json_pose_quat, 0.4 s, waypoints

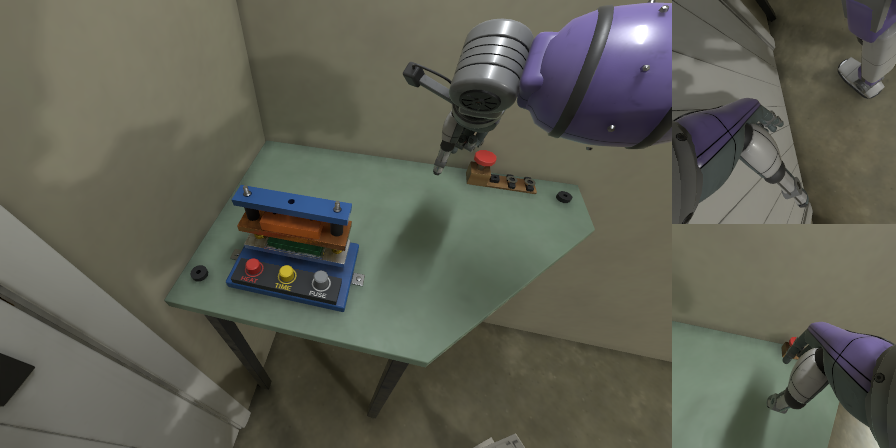R 550 -298 972, 7 7 -99, 67 -75 0, 36, tips 15 10 125, 15 80 126, 6 44 74, -10 40 66. L -34 331 403, -62 17 -76, -78 -7 62, 96, tips 15 12 123, 21 -106 124, 4 -106 125, -13 -107 122. Base. Head -12 50. Camera 162 -16 1309, 63 -13 -77, -21 -98 0
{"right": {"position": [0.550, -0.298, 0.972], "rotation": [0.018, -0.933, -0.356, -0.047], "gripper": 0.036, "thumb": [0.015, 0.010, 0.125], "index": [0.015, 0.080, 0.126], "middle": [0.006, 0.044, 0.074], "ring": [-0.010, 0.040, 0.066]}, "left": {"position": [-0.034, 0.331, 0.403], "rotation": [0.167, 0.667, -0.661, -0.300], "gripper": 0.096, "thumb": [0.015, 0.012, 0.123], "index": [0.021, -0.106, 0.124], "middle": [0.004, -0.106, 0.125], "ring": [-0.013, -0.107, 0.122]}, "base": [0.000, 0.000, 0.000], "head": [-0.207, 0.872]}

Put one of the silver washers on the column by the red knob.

{"right": {"position": [0.560, -0.385, 0.929], "rotation": [0.024, -0.951, -0.296, -0.080], "gripper": 0.020, "thumb": [0.015, 0.020, 0.124], "index": [0.015, 0.065, 0.125], "ring": [-0.010, 0.040, 0.065]}, "left": {"position": [-0.034, 0.331, 0.404]}}
